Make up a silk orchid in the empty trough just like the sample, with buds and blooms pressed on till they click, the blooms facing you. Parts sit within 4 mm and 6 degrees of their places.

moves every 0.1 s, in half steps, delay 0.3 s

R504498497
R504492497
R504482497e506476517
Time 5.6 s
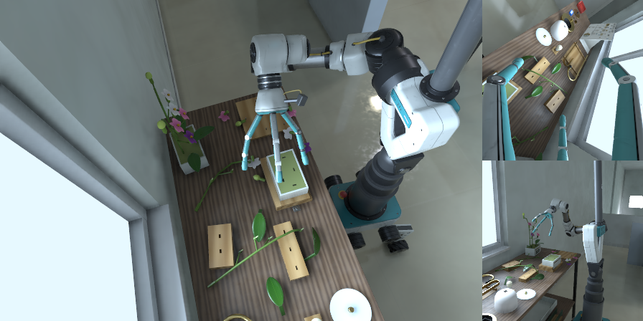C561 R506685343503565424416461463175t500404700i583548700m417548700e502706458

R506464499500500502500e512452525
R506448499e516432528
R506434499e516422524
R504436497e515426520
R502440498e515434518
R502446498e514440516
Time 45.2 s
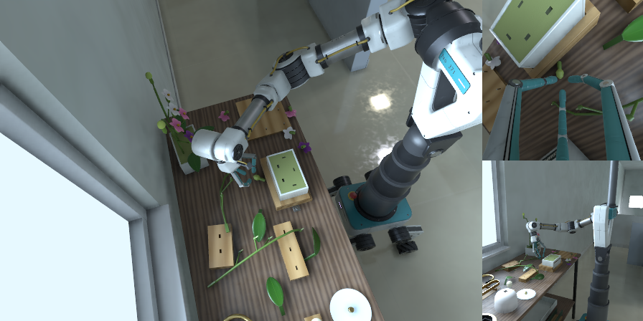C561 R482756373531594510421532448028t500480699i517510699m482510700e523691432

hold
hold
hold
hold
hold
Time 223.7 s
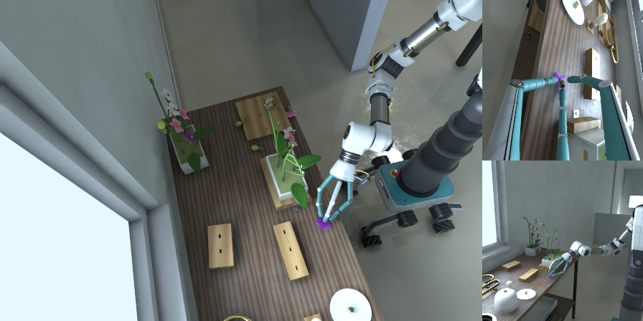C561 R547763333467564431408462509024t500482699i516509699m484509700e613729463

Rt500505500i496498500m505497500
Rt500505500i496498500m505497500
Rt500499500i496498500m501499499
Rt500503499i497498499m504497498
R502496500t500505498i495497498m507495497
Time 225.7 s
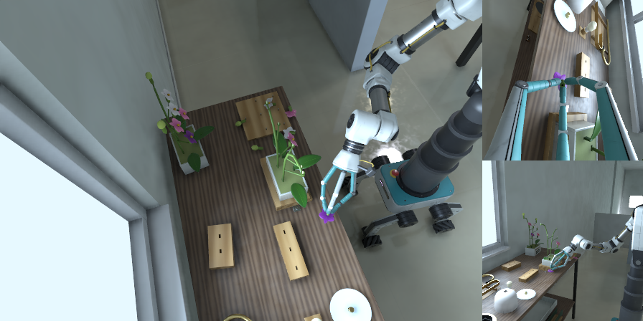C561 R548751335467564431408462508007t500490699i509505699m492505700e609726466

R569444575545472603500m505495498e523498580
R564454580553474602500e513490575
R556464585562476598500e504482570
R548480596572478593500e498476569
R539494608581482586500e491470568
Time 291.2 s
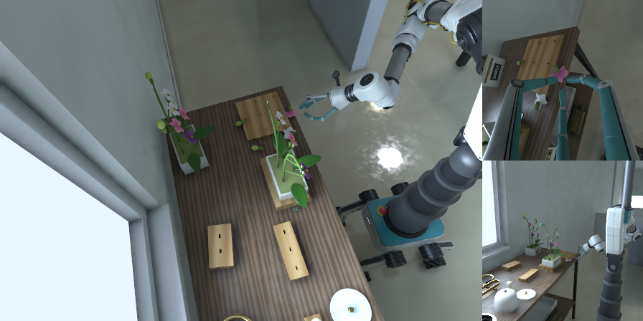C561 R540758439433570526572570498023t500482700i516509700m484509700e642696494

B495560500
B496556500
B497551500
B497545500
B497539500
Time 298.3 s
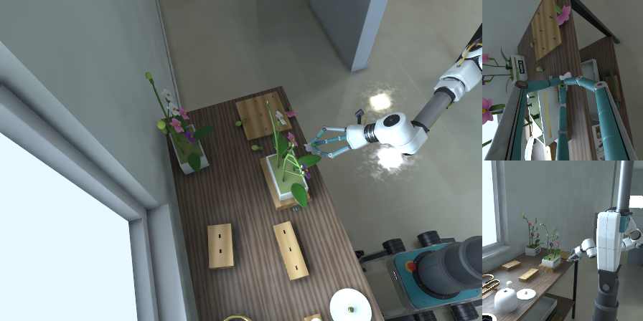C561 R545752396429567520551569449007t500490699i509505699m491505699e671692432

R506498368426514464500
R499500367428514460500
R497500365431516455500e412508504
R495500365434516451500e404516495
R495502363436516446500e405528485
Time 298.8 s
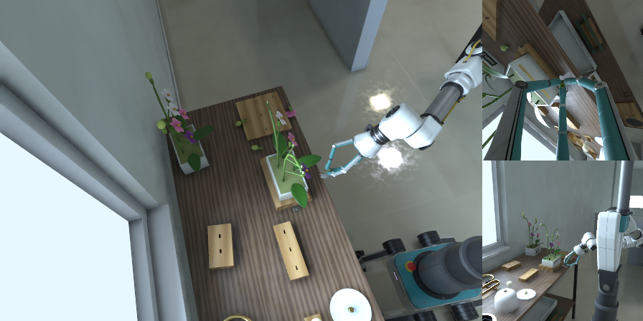C561 R553753369443581484552520417007t500490699i509505699m491505699e669691432

R495502363439514442500e407540471
R495504363443514439500e411556454
R495504363447512437500e413568440
R495504367453510436500e419572429
R497506381460508443500
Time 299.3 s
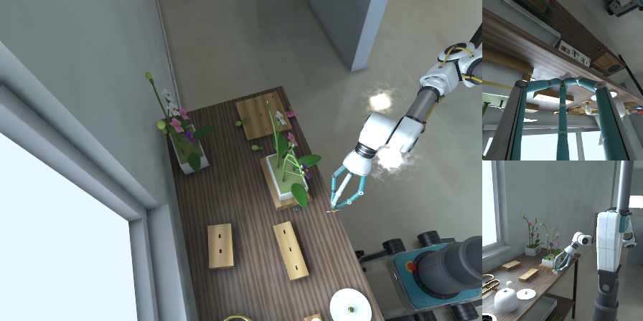C561 R554754338468580450538462416007t500490699i509505699m491505699e649697430

R498510401469504452500i495498498m505496498
R502518429479502465500
R501522453486502476500
R503522475492502487500
R503520490
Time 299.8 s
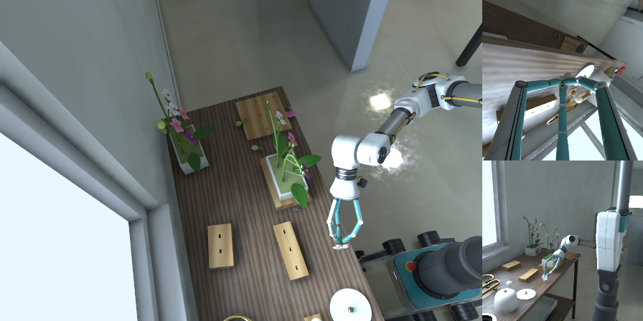C561 R554755311496567426507426433007t500490699i509505699m491505699e633711416

R502516498
R502512498
R502506498
hold
hold
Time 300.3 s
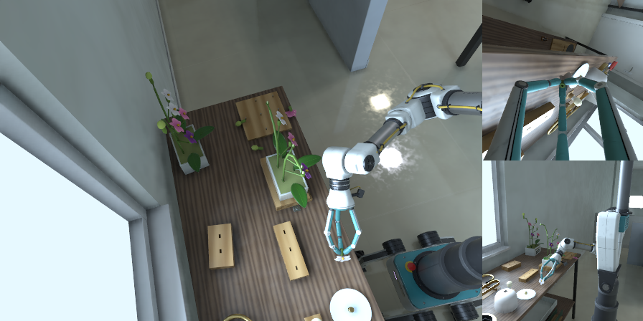C561 R555759305503562422498422438007t500490699i508505699m491505699e630716411

hold
Rt500503499i496498499m504498499
Rt500501500i499499500m501499500
Rt500499500i501500500m499500500
Rt500498500i501501500m499500500
Rt500498500i502501500m498501500
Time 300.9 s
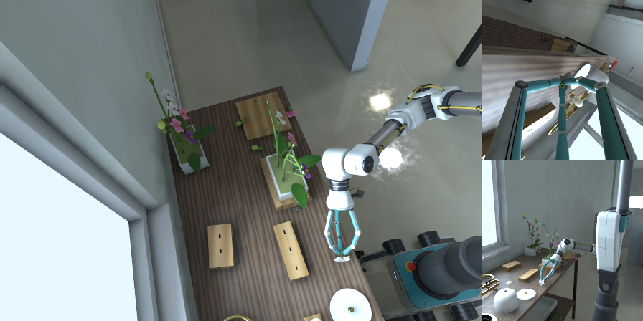C561 R555760305502562422498422438007t500490699i508505699m491505700e631716410

Rt500498500i502501500m498501500
Rt500495500i505503500m495503500
Rt500495500i505503500m495503500
hold
hold
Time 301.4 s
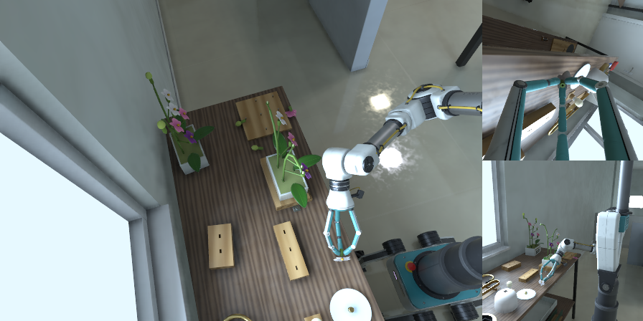C561 R555760305502562422498422438013t500487699i511506700m489506700e631716410

R502496502
R503482518
R501468534
R501458548
R501456552
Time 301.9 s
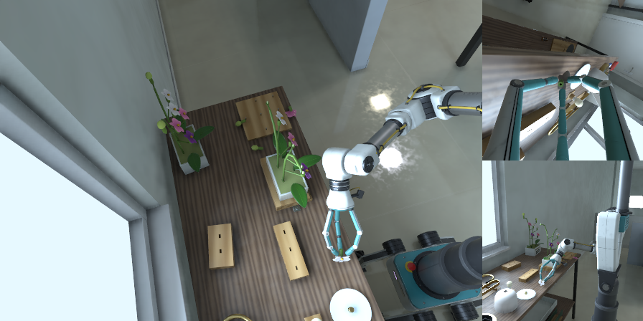C561 R555760305502562422498422438023t500482700i516509700m484509700e631716410

R500462544
R501470532
R501480518
hold
hold
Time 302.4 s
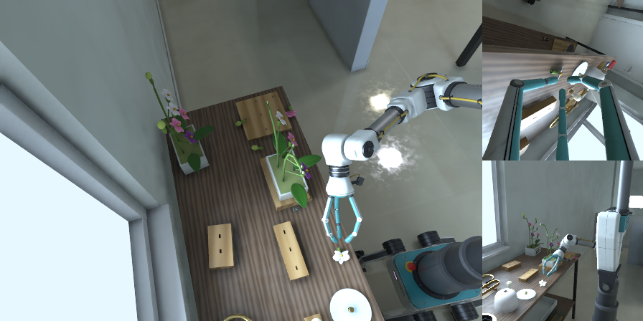C561 R554753314502562422498422438023t500482700i516509700m484509700e632710417

hold
hold
hold
hold
B499502500
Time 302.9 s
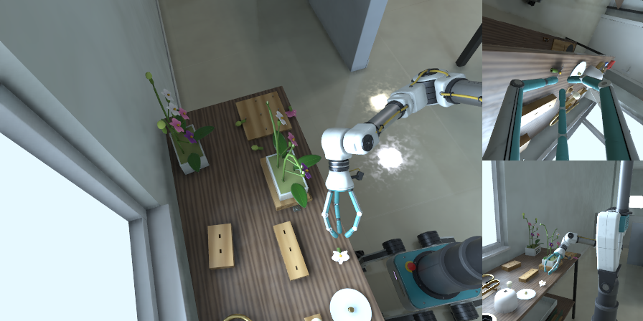C561 R554751316502562422498422438023t500482700i516509700m484509700e632708419

B495510500
B489522500
B483533500
B479543500
B475550500
R503498493 B473554500
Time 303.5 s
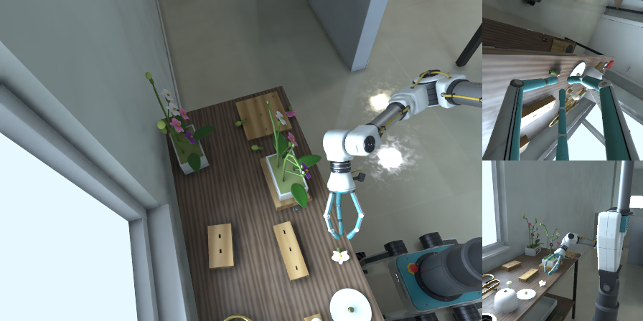C561 R557751314503562421497421438023t500482700i516509700m484509700e635708415

B472555501
B472553501
B474549500
B477543500
B482535500
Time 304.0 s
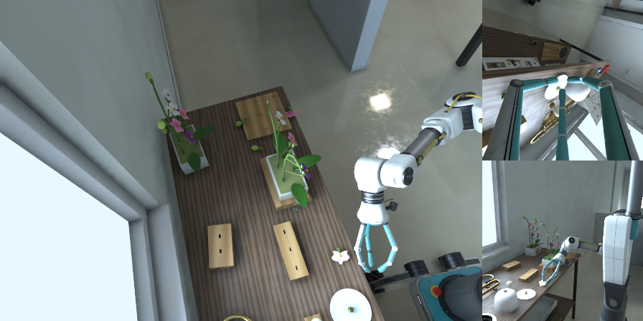C561 R576750288502562422498422437023t500482700i516509700m484509700e653708390

B487524500
B493513500
hold
hold
hold
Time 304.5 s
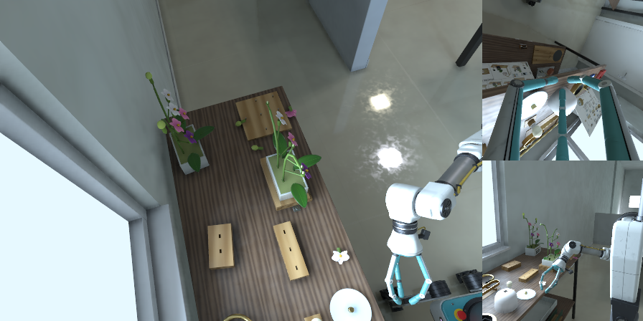C561 R591750268502563422498422437023t500482700i516509700m484509700e669708372

hold
hold
hold
hold
hold
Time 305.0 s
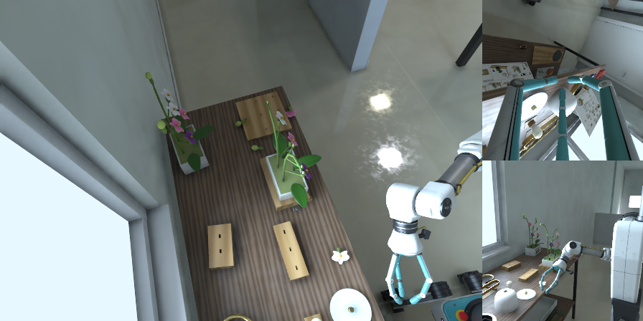C561 R591751270503562422498422438023t500482700i516509700m484509700e670708371

hold
hold
R485496506522500499500t500497500i502501500m498502500
R466496515546500498500t500492500i507504500m494504500
R448494521564500497500t500487500i511507500m489507500
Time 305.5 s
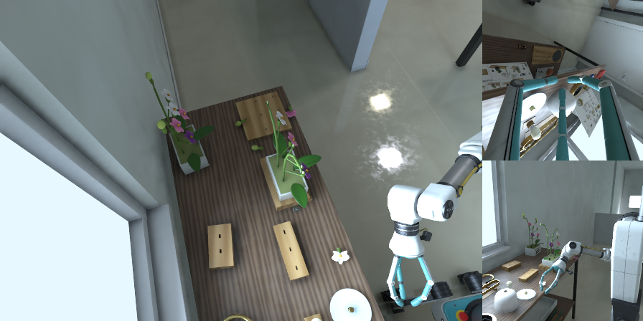C561 R592751268503562422498422438023t500482700i516509700m484509700e670708371

R445496524570500496500t500484500i514508500m486508500
R445496526570500496500t500488500i511506500
R445496524570500498500
R443496524572502498500
R445498522573502500500i501501500e391476418
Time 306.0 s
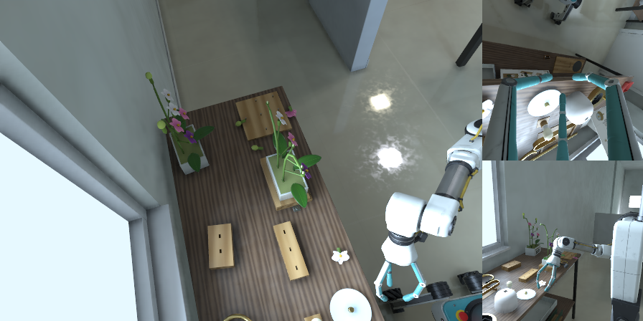C561 R584752274505585448497448414054t500466700i529516700m471517700e655704367

R447500522573502500500e392458422
R447502522573500500500e395442426
R447502524571500500500e400434423
R445504524571500502500e407432416
R445506524571500502500e418438407
